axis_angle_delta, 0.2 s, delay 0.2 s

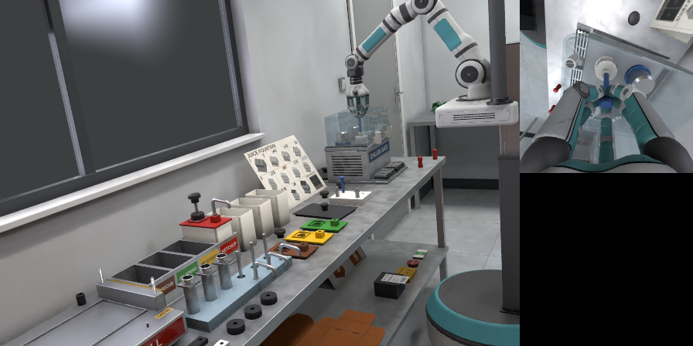R 588 -41 321, 1 -1 -100, 81 -58 2, 7, tips 0 -12 145, 10 -3 147, 6 10 146, -7 9 146, -11 -4 147. Base. Camera -358 2139 616, 57 -79 -21, -82 -56 -14

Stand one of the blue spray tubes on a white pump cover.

position: 0.0 0.0 -0.7; gripper: 0.0; thumb: 0.0 0.8 -0.5; index: -1.9 0.5 -1.3; middle: -0.8 -0.9 -0.7; ring: 0.8 -1.2 -0.8; little: 1.5 0.6 -1.0
base: 0.0 0.0 0.0
